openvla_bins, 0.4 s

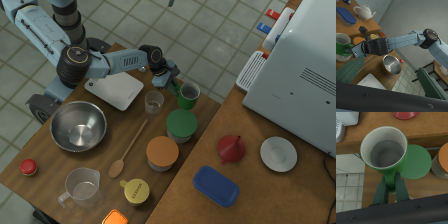R 34 -86 1589, 48 58 66, -38 81 -45, 14. L -41 -415 1438, -28 95 -10, -87 -30 -40, 110. Camera 1587, 10 -44 -89

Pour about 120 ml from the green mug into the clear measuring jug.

69 165 100 125 147 164 0 128 128 128 128 128 128 255
